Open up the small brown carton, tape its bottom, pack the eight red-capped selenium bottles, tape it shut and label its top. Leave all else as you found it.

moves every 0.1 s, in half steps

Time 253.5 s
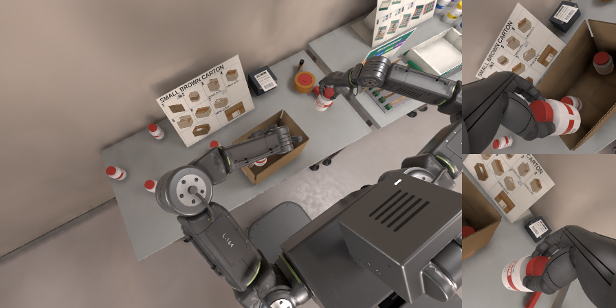C571 R577686372504600494430507571031t513515604i519556605m503562606r489557602l477554592e656642321 L511686319497597476542480412033t513486604i518441605m504438606r489445603l477445592e466605267

L499498497
hold
hold
hold
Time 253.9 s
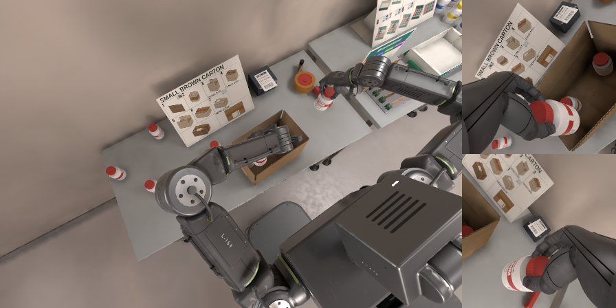C571 R577686372505600495431507572031t513515604i519556605m503562606r489557602l477554592e656642321 L511686319498597476542479412033t513486605i518442605m504439606r490445602l477445592e466605267

hold
R496498495 L496500495
R494496494 L494500494
hold
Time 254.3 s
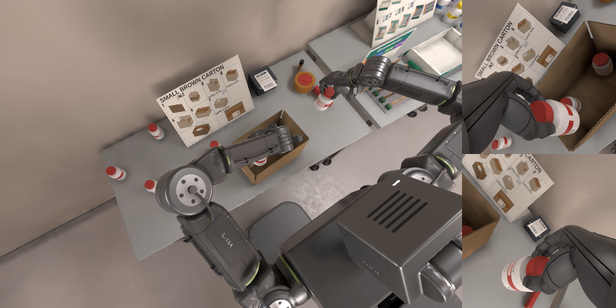C571 R576686372505600495431507572031t513515604i519556605m503562606r489557602l477554592e656642321 L511686319498597476542479412033t513486605i518442605m504439606r490445602l477445592e466605267

Ri498493498m501490497
hold
hold
L499498497500502500500
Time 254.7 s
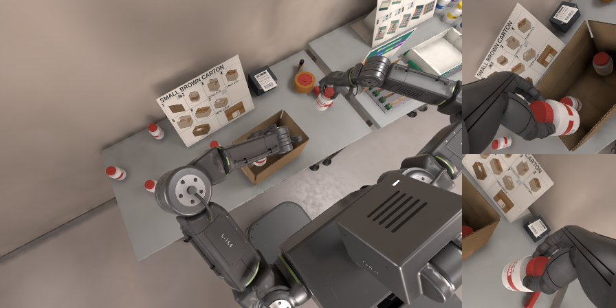C571 R576686372505600495431507572031t513515604i517556605m503561606r489557602l477554592e656642321 L511686319498597476542479412033t513486605i518442605m504439606r490445602l477445592e466605267

L499504497
L499534493500504500500
L497572489
L496602486
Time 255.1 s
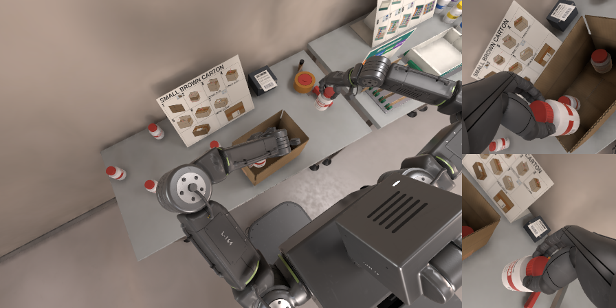C571 R576686372505600495431507572031t513515604i517556605m503561606r489557602l477554592e656642321 L511690318497597476541479411033t513486605i518442605m504439606r490445602l477445592e466608268

L497616485
L497622485e490592535
L497624485
L498628487t501474493i499511497r501503499e486620529
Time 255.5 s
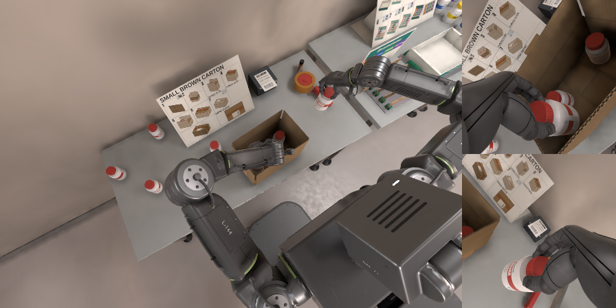C571 R576686372505600495431507572031t513515604i517556605m503561606r489557602l477554592e656642321 L510711317497597476541479411033t513486605i518442605m504439606r490445602l477445592e465620274

L499632490e491624525
L500636491e496630520
Rt498522495i500492498r502494498e499502502 L501632494t501473493e497632510
L500604496t501472492i499512497e499610502
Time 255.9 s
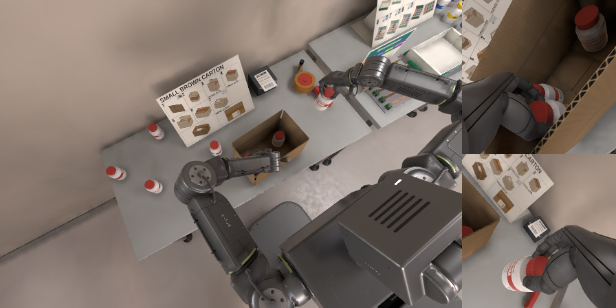C571 R576686372505600495430507572031t513515605i518556605m503561606r489557602l477554592e656641321 L510729316497597475540479411033t513486605i518442605m504439606r490445602l477445592e464639277

L498572495e497578496
L497542496e501544498
L498528495
L499516497t501474493
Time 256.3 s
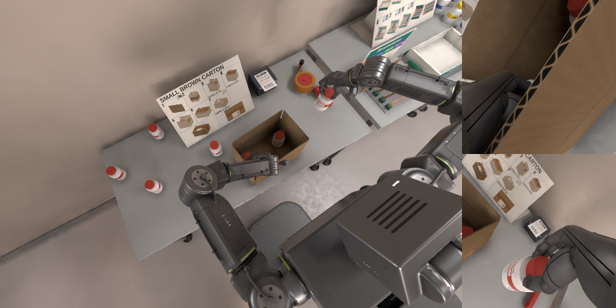C571 R576686372505600495431507572031t512515605i518556605m503561606r490557602l477554592e656642321 L510738316497597476540479411033t513486605i517441606m503438606r490445602l477445592e464648277

hold
hold
Lt500475494i499512497
hold
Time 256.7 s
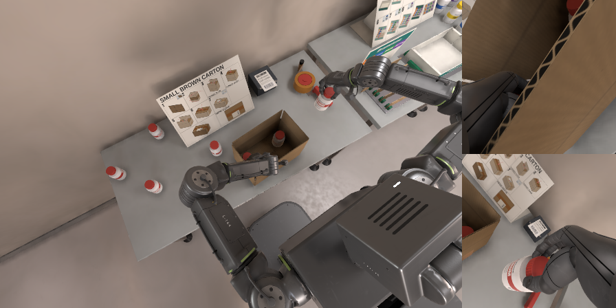C571 R576686372505600495431507572031t512515605i518556605m503561606r490557602l477554592e656642321 L510738316498597475540478411033t513486605i517441606m503438606r490445602l477445592e463649277

hold
R499498497 L497510496t500481496i500509498m501509497r500503499
Rt499521495i499494498m500490496r501495498 Lt500493499i500503499m500503499r500501500
Lt500501500i500499500m500499500r500499500l500499500
Lt500501500i500498500m500498500r500498500l500498500
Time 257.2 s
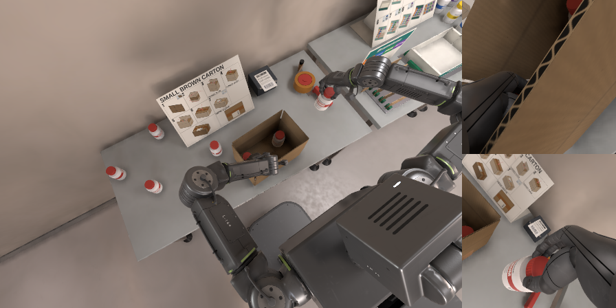C571 R576686372505600495431507572031t513515605i518556605m503561605r490557602l477554592e656642321 L510739316498597475540478411036t513487605i517440606m503438606r490444602l477445592e463649277

Rt500524494i499492498 L499508497t500501500i500498500m500498500r500497500l500497500
Rt500526493i499491498m501489496 Lt500502500i500498500m500498500r500497500l500497500
Rt500527492 Lt500504500i500494500m500494500r500493500l500493500
Ri499491497 Lt499506500i500491500m500492500r500489500l500485500
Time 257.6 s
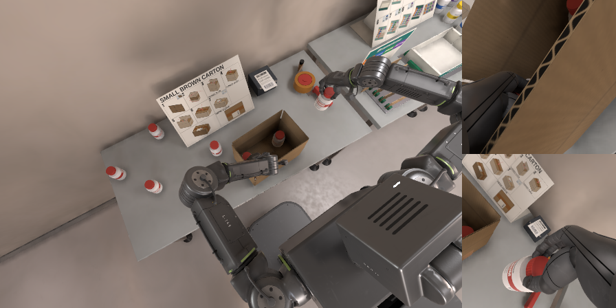C571 R576686372505600495431507572031t513515605i518556605m503561605r490557602l477554592e656642321 L510739316498597475540478411041t514490605i517437606m503435606r490440602l476441592e463649277

Rt500526493 Lt499503500r500489500
Rt500524494 Lm500496500
Lt500499500
Rt500523494i499492498r501495499 Lm500500499
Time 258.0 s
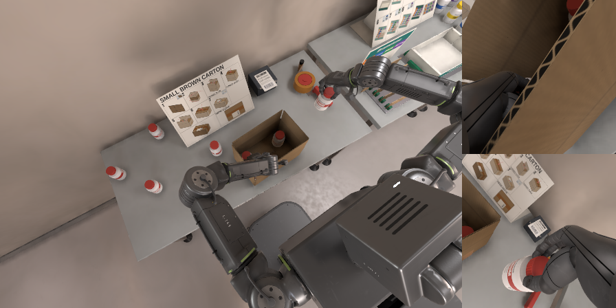C571 R576686372505600495431507572031t513515605i518556605m503561605r490558602l477554592e656642321 L510738316498597475540478411052t513494605i517430606m504428606r490430602l476428592e463649277

hold
hold
Rt500522495i499492498 L497480496
Rm500489496 L497448496t499503500i500496500m500496501r500496500l500496499
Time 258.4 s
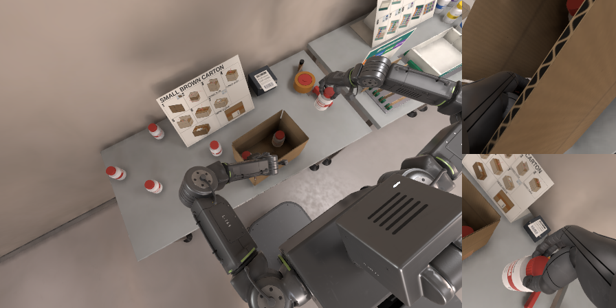C571 R576686372505600495431507572031t513515605i518556605m503561605r490558602l477554592e656642321 L510738316498597475540478411051t513493605i517430606m504429605r490429602l476428592e463649277

Ri499493498e499498502 L494408494t499505500i500494500m500494501r500494500l500494499e485434490
R494496490t499521495m500490497 L490374492504500502500m500494500e478410481
R466496461500500496500 L480358487504500500500m500498500r500497500e472394469
R435498431500502491500 L467354482504500500500e470376454
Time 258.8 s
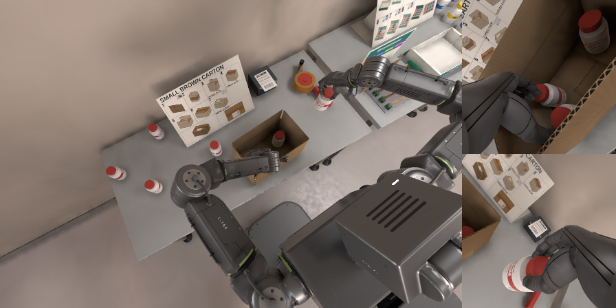C571 R575686371505600495431507572031t513515605i518556605m503561605r490557602l477554592e656642322 L509723315497597477541480411061t512498605i517424606m504423606r490424602l477423591e460637274

R406498405499502486500t499523494i499492498 L445362475505500498500e459378432
R392498393500502484500 L425374466508500498500e447392409
R388498389498502483500 L405390457509500496500e430418382
R387498386498502483500e378464586 L391408450512500495500e417454359
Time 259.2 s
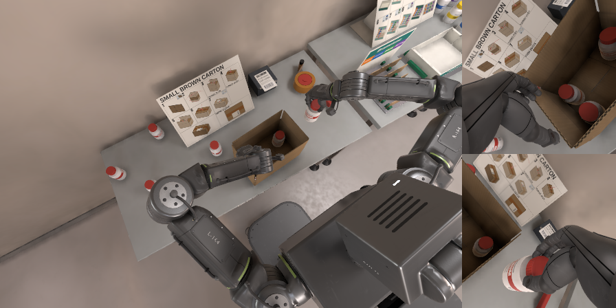C571 R561686357513599494432513572031t513515605i518556605m503561605r490557602l477554592e646639332 L499703312498598481540483410062t512498605i517424606m504424606r490423602l477423591e452620262

R388498384498502483500e353446582 L378432445514500496500
R394504390500502484500e342424569 L368454442515500494500
R426536419500502487500e376442548 L363476439516502495500
R463572450e420480529 L368490442516502495500e444546328
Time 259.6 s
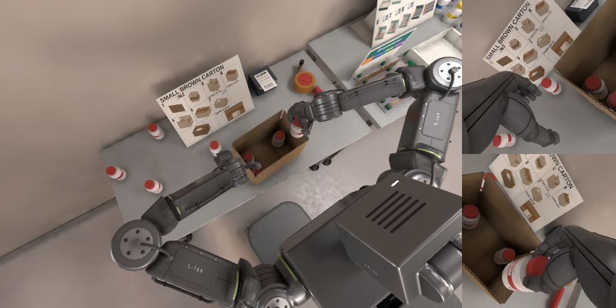C571 R544687341521597493434520573031t513515605i518556605m503561605r490557602l477554592e624631344 L479694305501599489540489409062t512498605i517424606m504424606r490423602l477423591e439619237

R495602477e461522517 L404500454e463546372
R510616490e482544513 L446500473
R517622498e488556509 L479500489
R516626500e488558509
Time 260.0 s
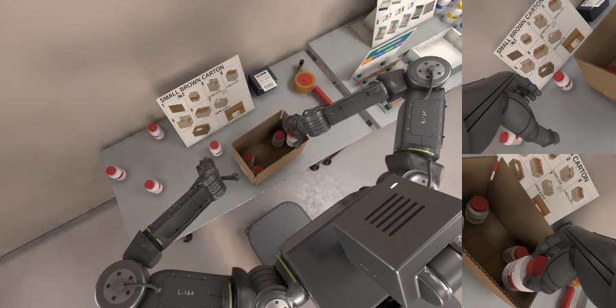C571 R543703339523597493435521573031t513515605i518556605m502561605r490557602l477554592e619635346 L467694299503600494539493408062t512498605i517424606m504424606r490423602l477423591e434624221

R513630498
R506632497
R505634496
R504632497e469570503 L502500496
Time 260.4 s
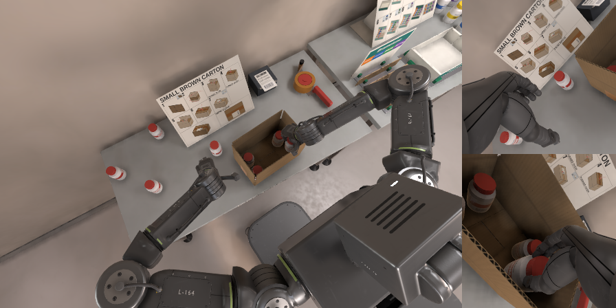C571 R545721339523597493435521573031t513515605i518556605m502561605r490557602l477554592e616645347 L467694299503600493539493408062t512498605i517424606m504424606r490423602l477423591e434624221

R504604497e474554502
R503572499
R503544499
R501528498
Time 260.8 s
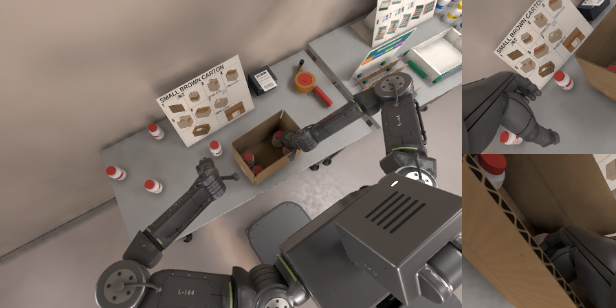C571 R545737339523597493435521573031t513515605i518556605m502561605r490557602l477554592e612652348 L467695299503600493539493408062t512498605i517424606m504424606r490423602l477423591e434624221

R501518498
Rm501489496
hold
hold
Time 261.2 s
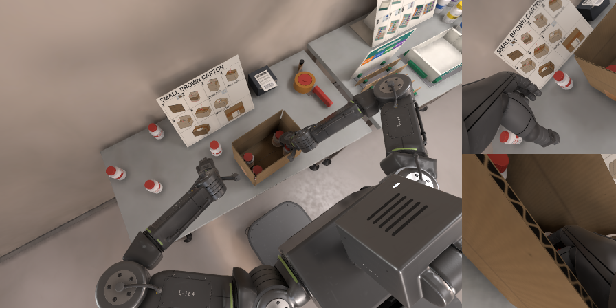C571 R545739338523597492435522573031t513515605i518556605m503561605r490557602l477554592e612653347 L467694299502600493539493408062t512498605i517424606m504424606r490423602l477423591e434624221

R503508499
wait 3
L500498500
hold
hold
L502498501
hold
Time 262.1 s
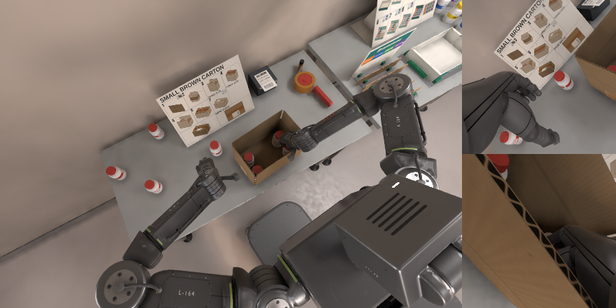C571 R545739338523597491435522572031t513515605i518556605m503561605r490557602l477554592e612653347 L467694299503600493539493408062t512498605i517424606m504424606r490423602l477423591e434624221

hold
hold
Rt498517496i500494498m501492497r501496499
Rt499506499i500498499m500497499r500499500
Rt500499500i500501500m500501500r500501500
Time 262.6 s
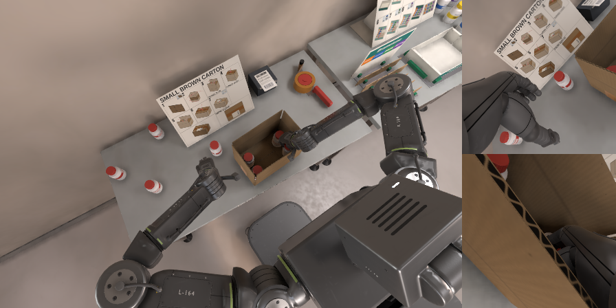C571 R545739338523597491435522572033t513514605i518556605m503562605r489558602l477554592e612653347 L467694299503600493539493408062t512498605i517424606m504424606r490423602l477423591e434624221

Rt500499500i499502500m500501500l500502500
Rt500499500i499502500m500502500r500502500l500503500
Rt500498500i500502500m500502500r500502500l500504500
Rt500495500i500507500m500506500r500508500l500507500
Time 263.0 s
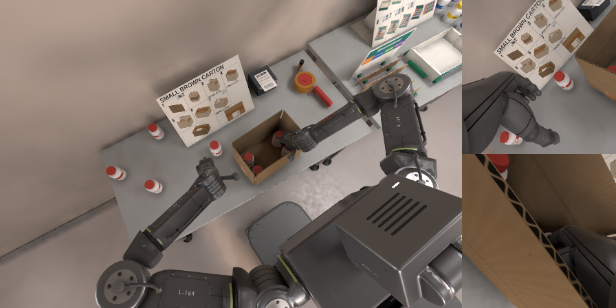C571 R545739338523597491435522572037t513512605i518559605m503564605r489560602l477558592e612653347 L467694299503600493539493408062t512498605i517424606m504424606r490423602l477423591e434624221

Rt500493500i500512500m500508500r500511500l500515500
Rt500496500
Rm500505500
Rm501503500
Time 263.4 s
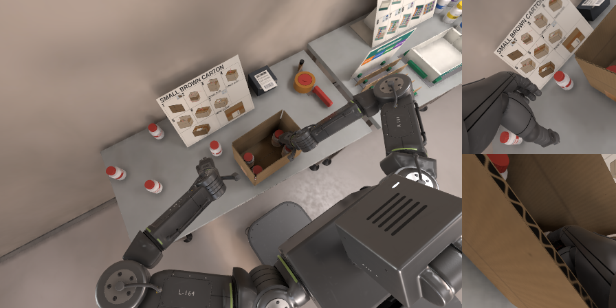C571 R545739338523597491435522572052t513506605i518570605m503571605r489570602l477572592e612653347 L467694299503600493539493408062t512498605i517424606m504424606r490423602l477423591e434624221

hold
Rt499501500
Rm500501500
hold
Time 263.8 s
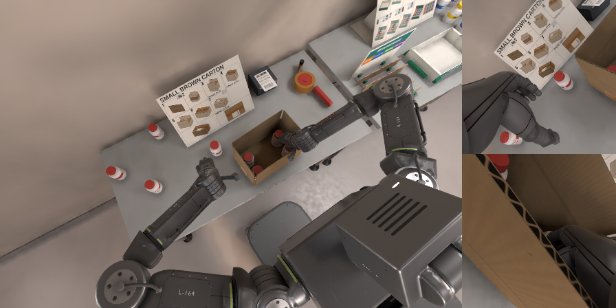C571 R545739338523597491435522572052t513507605i518570605m504573605r489571602l477572592e612653347 L467694299503600493539493408062t512498605i517424606m504424606r490423602l477423591e434624221

Rt500501500
hold
R503504499m499500500
R503480499
R502450501m500499500
R497416501e515456501
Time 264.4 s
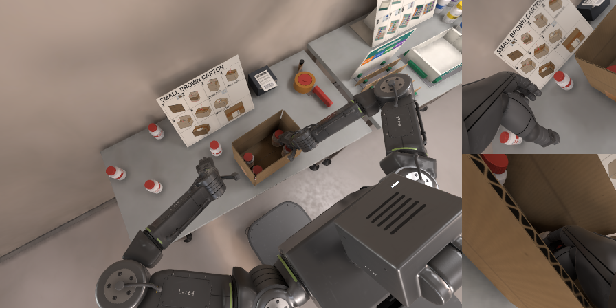C571 R545737338523597492435522573052t513507605i518570605m503573605r489571602l477572592e613652347 L467694300503600493539493408062t512498605i517424606m504424606r490423602l477423591e434624221

R494392499e515442501
R492382498t500501500m500498500e513438500
R489380499e513438498
R489380499e511436497
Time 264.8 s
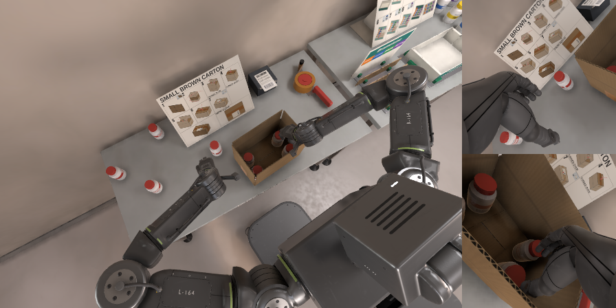C571 R544720339523597493435521573050t513508605i518570605m503571605r489571602l477572592e616643347 L467694299503600493539493408062t512498605i517424606m504424606r490423602l477423591e434624221

R488384500
R494414499
hold
R499478497
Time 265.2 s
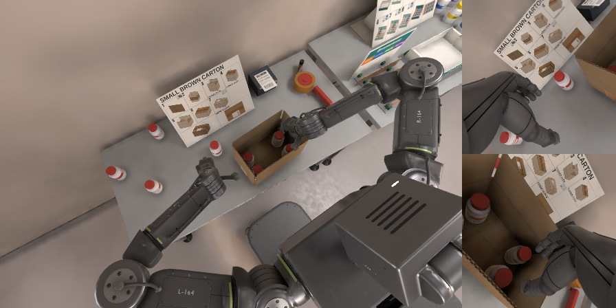C571 R542706339523597493435521573050t513508605i518570605m503571605r489571602l477572592e617636347 L467694300503600493539493408062t512498605i517424606m504424606r490423602l477423591e434624221

hold
hold
hold
R501458498e503462495 L501468498
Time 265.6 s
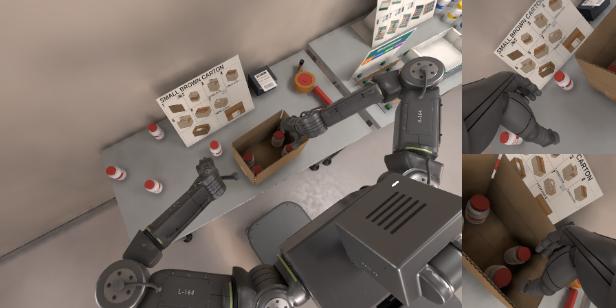C571 R542705339523597493435521573050t513508605i518570605m503571605r489571602l477572592e617635347 L467694300503600493539493408062t512498605i517424606m504424606r490423602l477423591e434624221

R501416498e505428487 L501436498
R501378498e514402478 L501408498
R502364496e515394469 L502396496
R502360496e517390461 L502392496
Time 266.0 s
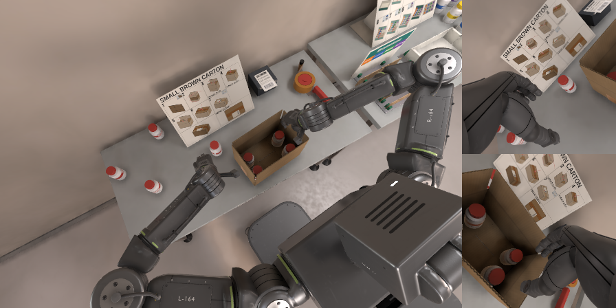C571 R542690339523597493435521573050t513508605i518570605m503571605r489571602l477572592e619624344 L467684300502600494539493408062t512498605i517424606m504424606r490423602l477423591e435620218

R502358496e517396457 L502392496
R501358498e516398450 L501392498
R502362496e516418454 L503396499
R502398496e512444466 L503424499
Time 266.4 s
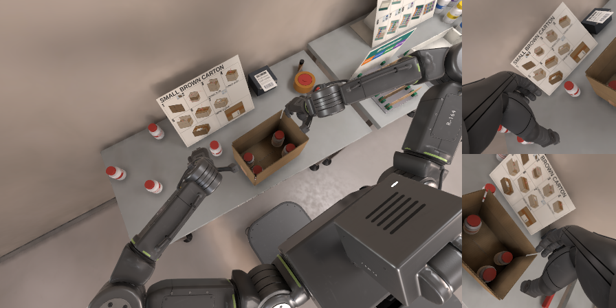C571 R542672339523597493435521573050t513508605i518570605m503571605r489571602l477572592e622608337 L467669300503600494539493408062t512498605i517424606m504424606r490423602l477423591e437613215

R502438496 L504454497
hold
hold
hold
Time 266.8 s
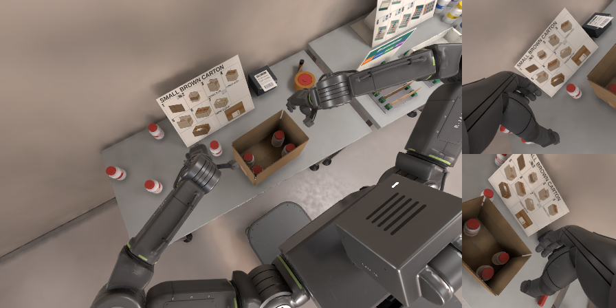C571 R542662339523597493435521573050t513508605i518570605m503571605r489571602l477572592e622605335 L467662300503600493539493408062t512498605i517424606m504424606r490423602l477423591e438612214

hold
hold
hold
hold
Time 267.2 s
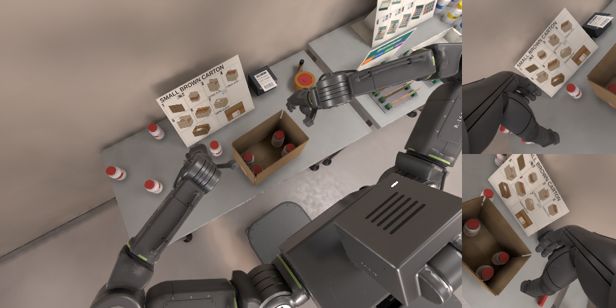C571 R542662339523597493435521573050t513508605i518570605m503571605r489571602l477572592e622605334 L467662299503600493539493408062t512498605i517424606m504424606r490423602l477423591e438611214

hold
hold
L502500496 B501502500
B506508500
B512517500
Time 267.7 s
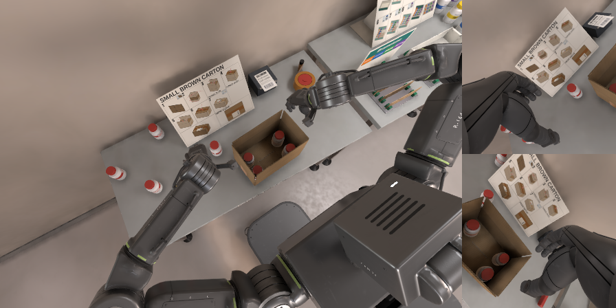C571 R541662339523597493435520573050t513508605i518570605m503571605r489571602l477572592e621605335 L466661299502600493539493408062t512498605i517424606m504424606r490423602l477423591e437612214

B518526500
B524535500
B529542500
L495500497 B533549500
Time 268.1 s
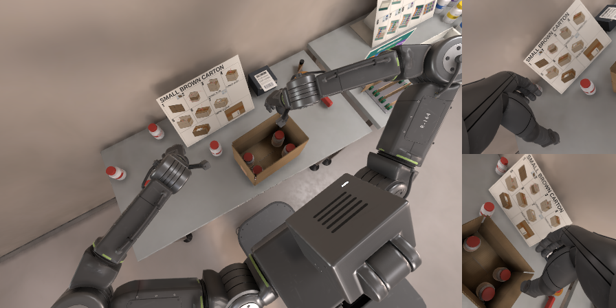C571 R521662339523597493435521573050t513508605i518570605m503571605r489571602l477572592e604604335 L447662300503600493539493408062t512498605i517424606m504424606r490423602l477423591e420612214

B537553500
B539557500
B540558500
B540559500
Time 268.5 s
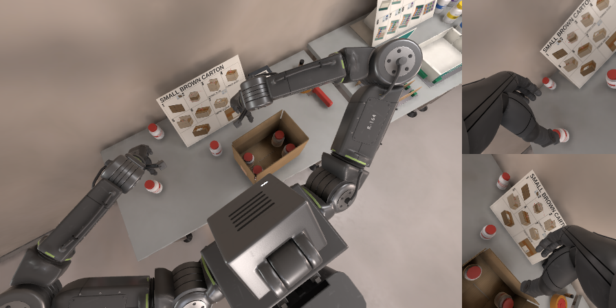C571 R497662340523597493435521573050t513508605i518570605m503571605r489571602l477572592e577605335 L422662300502600493539493408062t512498605i517424606m504424606r490423602l477423591e393612215

B540557500
B538555500
B535550500
B531544500
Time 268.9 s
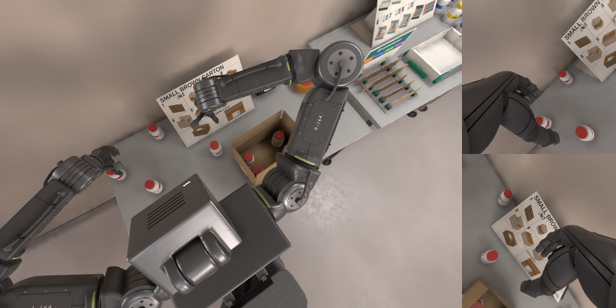C571 R466662340523597493435521573050t513508605i518570605m503571605r489571602l477572592e550605336 L391662301503600493539493408062t512498605i517424606m504424606r490423602l477423591e365612215

B526537500
B520530500
B514521500
B508511500
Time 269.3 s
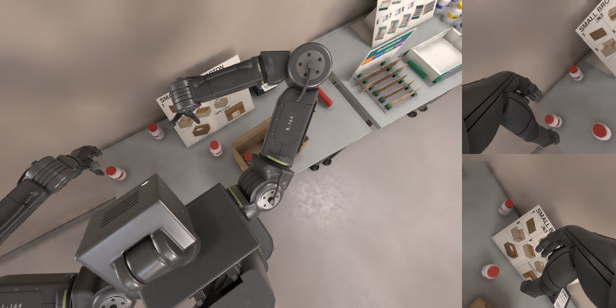C571 R452662340523597493435521573050t513508605i518570605m503571605r489571602l477572592e535605336 L377662301503600493539493408062t512498605i517424606m504424606r490423602l477423591e350611215

hold
hold
hold
hold
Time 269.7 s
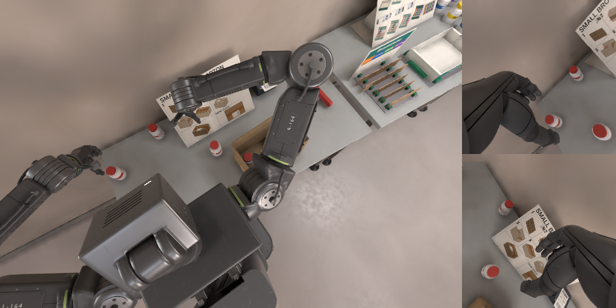C571 R453662341523597493435521573050t513508605i518570605m503571605r489571602l477572592e533605336 L379661301502600493539493408062t512498605i517424606m504424606r490423602l477423591e349612216

hold
R496500498
R501508498e499508502 L501508498e499508502
R504520497e499522502 L504520497e499522502
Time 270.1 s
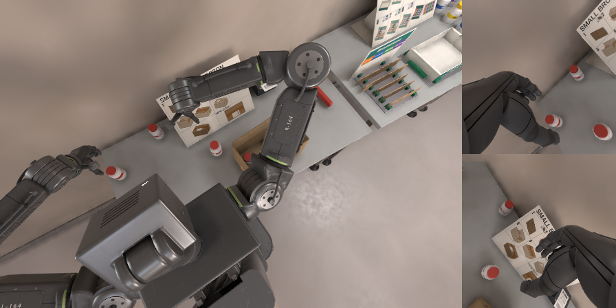C571 R452662341523597493435521573050t513508605i518570605m503571605r489571602l477572592e533605336 L377662301503600493539493408062t512498605i517424606m504424606r490423602l477423591e349612216

R504540497e499538502 L504538497e499538502
R503558499e496552503 L503556499e498552504
R501564498e496558503 L501564498e498558504
R501562498e498560504 L501564498e499560502
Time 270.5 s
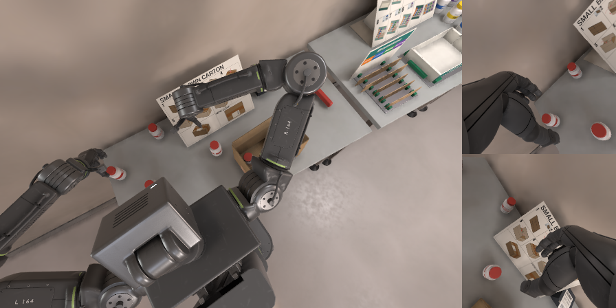C571 R453671341523597493435521573050t513508605i518570605m503571605r489571602l477572592e533611337 L378671301503600493539493408062t512498605i517424606m504424606r490423602l477423591e349618216

R501556498e499558502 L501558498e499558502
R502554496e497556501 L502554496e500556500
R502556496e497556501 L502554496e499556502
R501554498e497556501 L501552498e500556500
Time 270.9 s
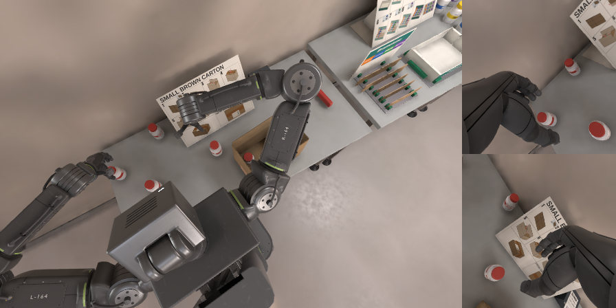C571 R453679341523597493435521573050t513508605i518570605m503571605r489571602l477572592e533620337 L378679301503600493539493408062t512498605i517424606m504424606r490423602l477423591e348627216

R501556498e497558501 L501556498e501558503
R501554498e498558499 L501554498e501558503
R501546498e501556498 L501546498e502554501
R503532499e501542498 L501532498e503540499
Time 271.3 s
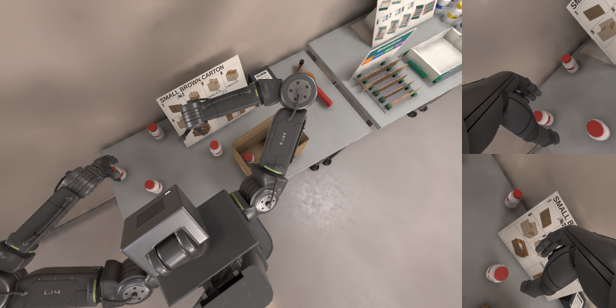C571 R453687341523597493435521573050t513508605i518570605m503571605r489571602l477572592e533629337 L378687301503600493539493408062t512498605i517424606m504424606r490423602l477423591e349636216

Le502524501
hold
hold
hold
R464490512501494503500t500499500i500501500m500501500r500501500l500502500 L481492506500502500500
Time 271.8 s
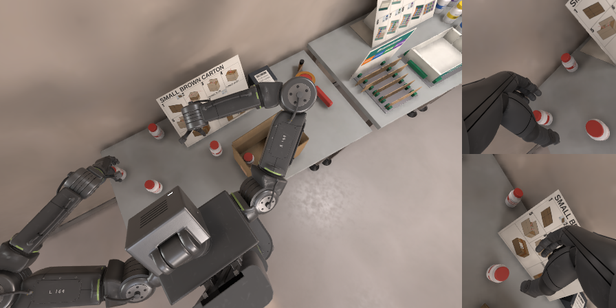C571 R453689341523597493435521573050t513508605i518570605m503571605r489571602l477572592e533632336 L378689301503600493539493408062t512498605i517424606m504424606r490423602l477423591e349639216

R428480524500490504500t500494500i500506500m500506500r500506500l500506499 L458484514
R393476537500486509500 L439480519500504500500
R379480541500484509500e403488515 L427482522500504500500
R373488545499482511500e400494516 L426488523500504500500
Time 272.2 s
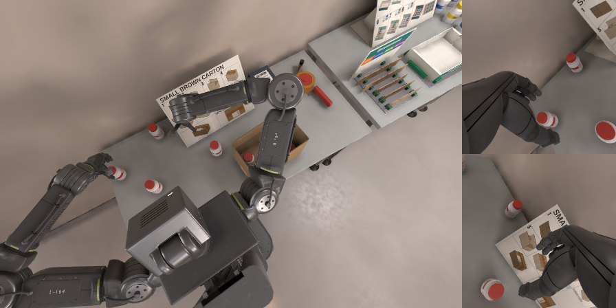C571 R440686346521598494430519569061t513503605i518576605m503576605r489576602l477578591e523630338 L370686304503600493538492408062t512498605i517424606m504424606r490423602l477423591e348640215

R375496546500482512500 L426496523502504501500
R375504546500482512500 L428506524502504501500
R375512546500482512500 L428518524502504501500
R375522546500482512500 L428528522502504501500
